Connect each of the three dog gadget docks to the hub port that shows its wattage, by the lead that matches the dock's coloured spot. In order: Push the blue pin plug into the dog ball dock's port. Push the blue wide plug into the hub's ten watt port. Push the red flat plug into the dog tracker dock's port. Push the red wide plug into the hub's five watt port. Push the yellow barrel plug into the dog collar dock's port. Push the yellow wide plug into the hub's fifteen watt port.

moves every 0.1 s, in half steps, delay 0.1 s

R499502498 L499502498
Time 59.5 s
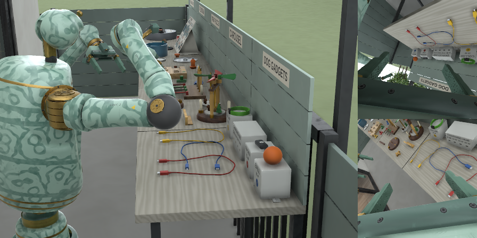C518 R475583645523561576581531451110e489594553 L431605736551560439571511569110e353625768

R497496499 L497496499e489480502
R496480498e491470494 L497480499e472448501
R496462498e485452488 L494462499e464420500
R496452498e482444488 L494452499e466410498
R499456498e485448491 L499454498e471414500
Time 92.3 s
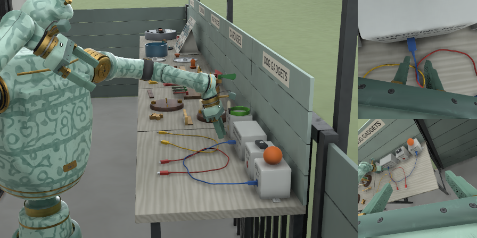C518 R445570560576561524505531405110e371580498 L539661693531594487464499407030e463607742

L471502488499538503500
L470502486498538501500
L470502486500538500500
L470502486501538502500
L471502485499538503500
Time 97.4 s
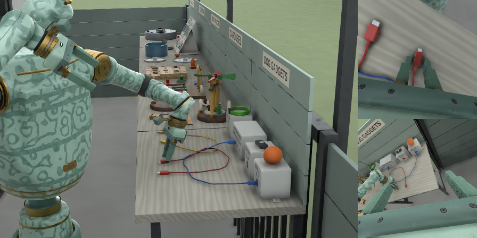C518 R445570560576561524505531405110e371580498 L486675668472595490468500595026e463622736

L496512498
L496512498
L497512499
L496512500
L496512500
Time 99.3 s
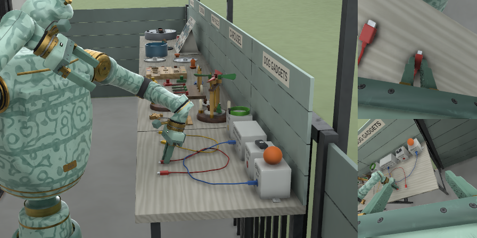C518 R445570560576561524505531405110e371580498 L485677668472595490467500594013e462622735

L509478496502478499500
L516474495501468497500
L520474494499462498500
L520476494500460500500e503480508
L522476493500462500500
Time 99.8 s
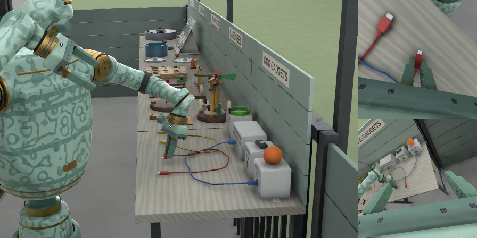C518 R445570560576561524505531405110e371580498 L489670667476596483444500583013e463617738

L522478490500462500500
L523478492500460500500
L523480492500460500500
L523484492499462498500
L525486491501460497500e504488502
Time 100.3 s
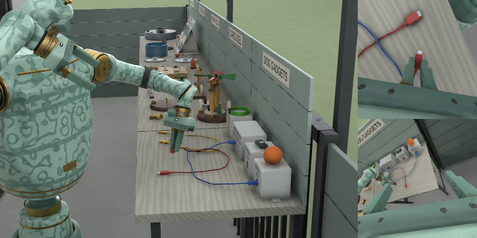C518 R445570560576561524505531405110e371580498 L495664665483596476418500557013e464612739

L525490491502460499500e504494500
L528492491500462500500
L530496490500462500500
L531498489499460498500
L530500488501460497500
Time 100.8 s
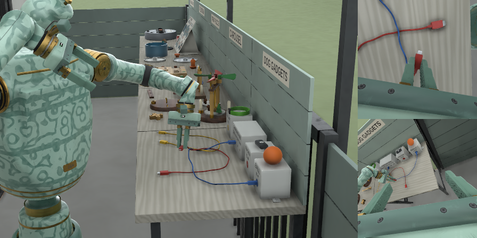C518 R445570560576561524505531405110e371580498 L503661662493596471403500523013e466611738

L531502489502460499500
L533502488500460500500
L533502488499462498500e508514487
L531502489501462497500e508514487
L532502491502460499500e512512485
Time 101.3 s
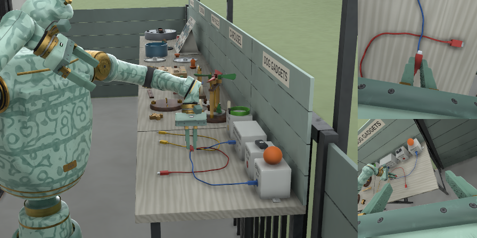C518 R445570560576561524505531405110e371580498 L511661659504595471401500487013e468614735

L533500488500460500500
L531502489499460498500
L531502489501460497500
L531502489502462499500
L531502489500462500500
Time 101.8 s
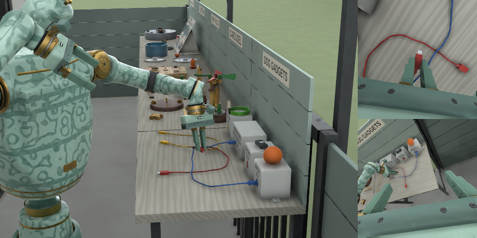C518 R445570560576561524505531405110e371580498 L520661656515595474412501452013e472618730

L531502489499460498500
L531502489501460497500
L533502488502460499500
L534502490500460500500
L531500489499460498500
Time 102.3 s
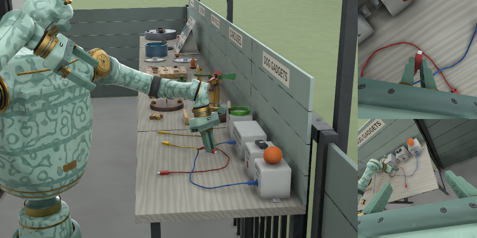C518 R445570560576561524505531405110e371580498 L529661653523596481436500423013e477621723

L530502490499462498500e516516466
L531504492502460499500
L531508492502460499500
L531510492501462497500
L529516493499462498500
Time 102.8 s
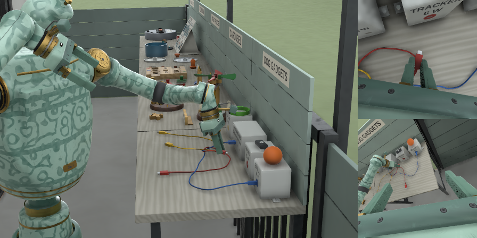C518 R445570560576561524505531405110e371580498 L537662651528595491468500405013e481625714

L528520496499460498500
L525524498500462500500
L521526499500466500500
L514524500502474499500
L510516501501482497500
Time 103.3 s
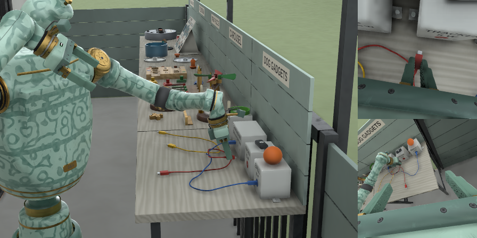C518 R445570560576561524505531405110e371580498 L544667650529596500502500400013e483628706

hold
L501504502
L499502503500500500500
hold
L501502497
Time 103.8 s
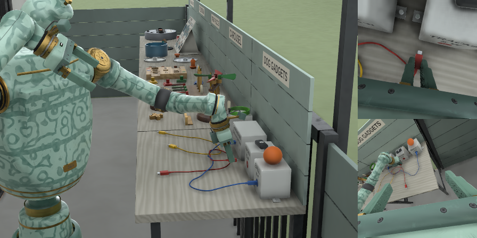C518 R445570560576561524505531405110e371580498 L545669650530595502507500400013e483629705

L504502488
L509500477
L512500466
L513500461
L512502466
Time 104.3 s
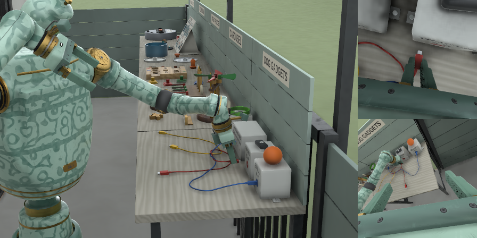C518 R445570560576561524505531405110e371580498 L547669645530595502507500400013e485629698

L511502474
L511500483
L509502492
L509502499
L509502499
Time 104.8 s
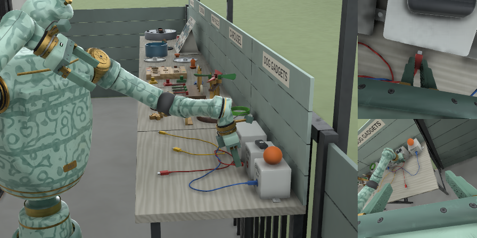C518 R445570560576561524505531405110e371580498 L550669640530595502507500400013e487629693

L510500501
L510500501
L513502501
L516502502
L520502501
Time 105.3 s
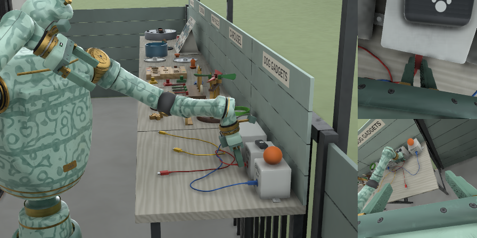C518 R445570560576560524505531405110e371580498 L553668640529596502507500400013e488629691

L523502502
L518502502
hold
hold
hold
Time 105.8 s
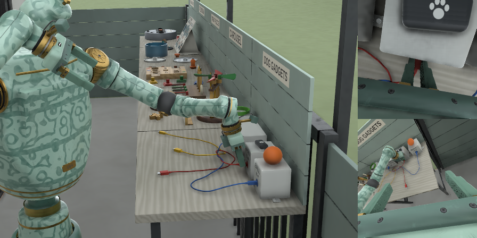C518 R444569560576560524505531405110e371580498 L553668640528596502507500400013e488628690

L508502502499500498500
L501500502500500500513
L500500500
hold
hold
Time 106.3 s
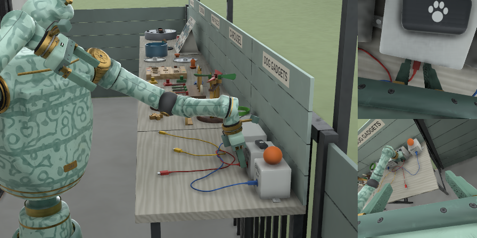C518 R445570560576561524505531405110e372580498 L554668640528596502507500400026e488628690

L498500501
L494492502500502500500
L488480500500508500500
L483476499500520500500
L477478498500530500500
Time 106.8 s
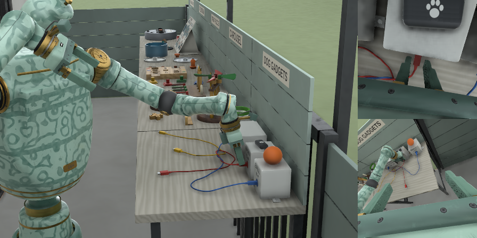C518 R445570560576561524505531405110e371580498 L551664640528596500500500400026e488627693

L473484499498536501500
L473488499498538501500
L472492501501538502500
L471494500501540502500
L469498501498540501500
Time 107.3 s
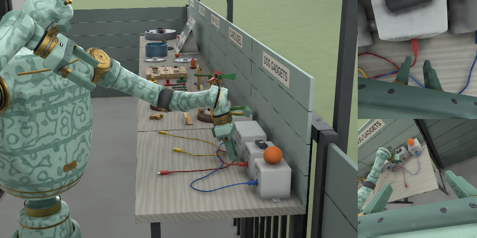C518 R445570560576561524505531405110e371580498 L544661639527596491466501406026e486627701

L469500501498540501503
L469500503498538501500
L469500503498538501500e488502522
L468502502498538501500
L468502502501538502500
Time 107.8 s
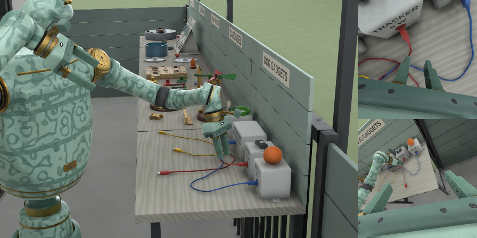C518 R445570560576561524505531405110e371580498 L536660640522596481434500425029e483627708

L469502503501538502500
L468502502498540501500
L468502502498540501500
L469502503500538500500
L469502503500538500500
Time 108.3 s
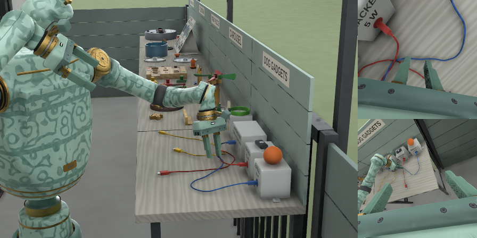C518 R445570560576561524505531405110e371580498 L527660640514596475412501453029e480627713

L468502502498538501503
L468502502499540503500e494502509
L468502502499540503500
L468502502500538500500
L469502503500538500500
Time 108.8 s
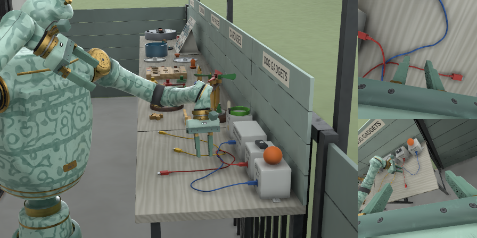C518 R445570560576561524505531405110e371580498 L519660641504596472401500488032e478627716

L469502503498540501500
L469502503498540501500
L468502502501538502500
L468502502501538502500
L469504501498538501500e497504499
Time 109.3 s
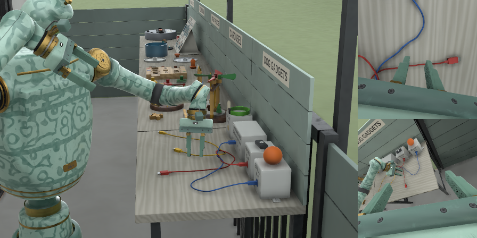C518 R445570560576561524505531405110e371580498 L510661641493596472403500524032e478626717

L471506502498540501503e496506498
L469508503498540501500e499502498
L469508503500538500500e502500499
L471510502501538502500e502502496
L471510502501538502500e501502494
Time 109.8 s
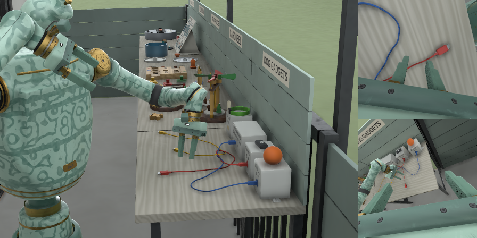C518 R445570560576561524505531405110e371580498 L502662642483596476418500557035e477628717

L471510502498538501500
L471512502498538501500
L471514502500540500500
L472516501500540500500
L472516501500538500500
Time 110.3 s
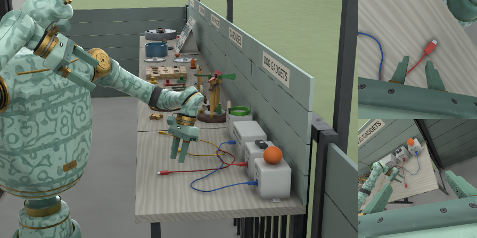C518 R445570560576561524505531405110e371580498 L495665642476596484444500583035e477630715

L471514502498538501500
L473514503499538503500e501510490
L475514502501534502500
L481510500500526500500
L487506501500516500500
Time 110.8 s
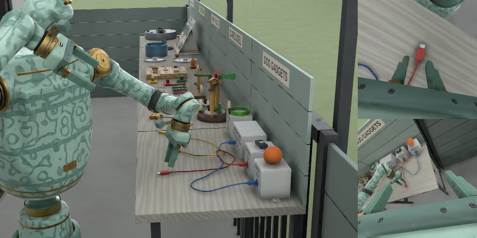C518 R445570560576561524505531405110e371580498 L488668643472596492473500596035e476632713

L492504503500508500500
hold
hold
L500504500
L500506500
L498510501500500500497
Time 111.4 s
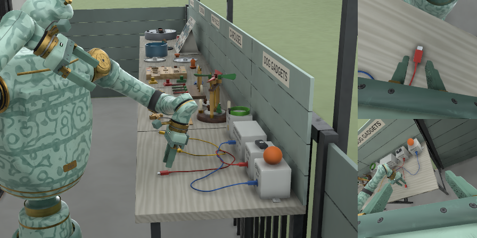C518 R445570560576561524505531405110e371580498 L487669643472596493476500597035e476632713

L498512501
L498512501
L498512501
L497512502
L496512500
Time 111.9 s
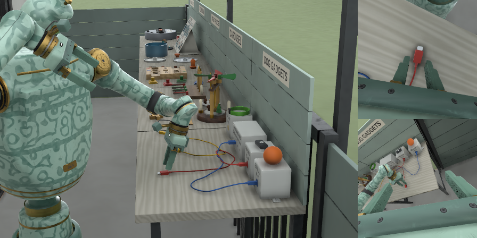C518 R445570560576561524505531405110e371580498 L487671643471596493476500597032e475634713

L497512499500502500500
L498512501
L498512501
L496512500
L496512500
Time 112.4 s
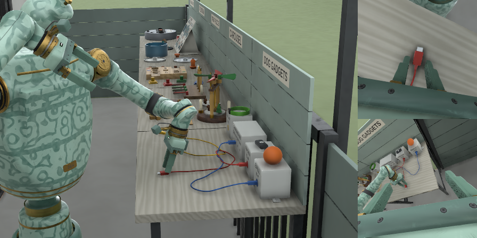C518 R445570560576561524505531405110e371580498 L487674643471596493477500597032e474636713

L497512499
L497512499
L494512499
L496512500
L497512499
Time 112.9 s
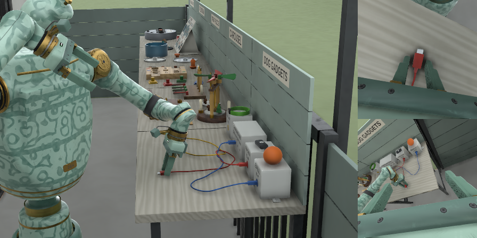C518 R445570560576561524505531405110e371580498 L485677643471596493477500597032e472637712

L500502500
hold
hold
hold
hold
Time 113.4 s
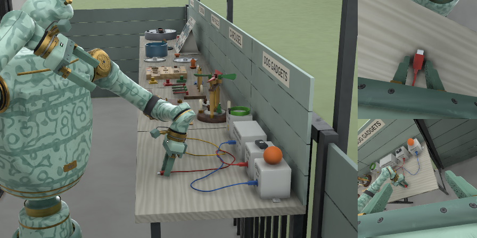C518 R445570560576561524505531405110e371580498 L485677643471596493477500597032e472637712

hold
L501502502500500500468
hold
hold
hold
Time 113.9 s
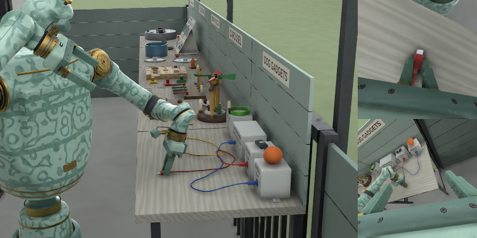C518 R445570560576561524505531405110e371580498 L486677643471596493477500597017e472637712

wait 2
L501494502500494500500
L503484505500488500500
L508474512500478500500
L513470516500468500500
L516468521500464500500
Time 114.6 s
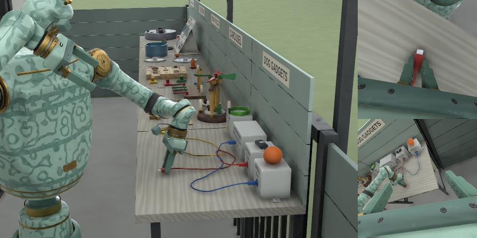C518 R445570560576561524505531405110e371580498 L487672644472596490465500594017e473633717

L519468521500462500500
L519470521500462500500e496470534
L518474524500462500500e493472533
L518478524500462500500e492468536
L521482525502460499500e491466534
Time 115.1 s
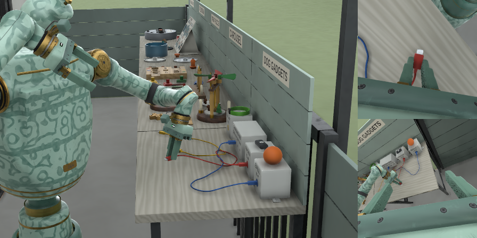C518 R445570560576561524505531405110e371580498 L492664650478596481435500576017e472625726

L523486528502460499500e488468534
L524490530500462500500
L525496531500462500500
L525498531502462499500
L526500533502462499500e481476526
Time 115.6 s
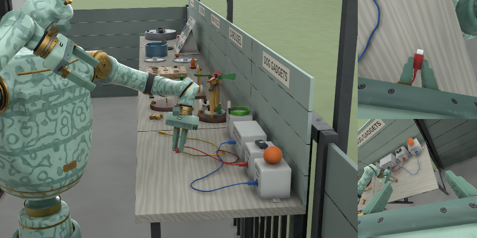C518 R445570560576561524505531405110e371580498 L498661658486596474412500547017e468617735

L526502533500462500500
L526504533500460500500
L526502533502460499500
L526502533502462499500e479496516
L526502533502462499500
